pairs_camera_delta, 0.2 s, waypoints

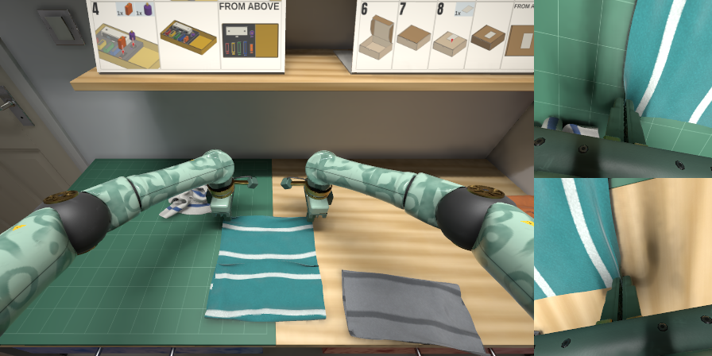R 134 120 699, -1 70 72, -2 -72 70, 2. L -121 118 701, 1 70 71, -3 71 -70, 2. Base. Head 0 43. Camera 1369, 0 -73 -68

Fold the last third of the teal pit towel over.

R: position x=+0 y=-6 z=-25 rotation rx=+4.5 ry=-0.5 rz=+1.0 grip=+1 | L: position x=-1 y=-6 z=-25 rotation rx=+4.4 ry=+0.3 rz=-1.2 grip=+1 | base forward=+0 left=+0 turn_left=+0.0 | head pan=+0.0 tilt=+0.1
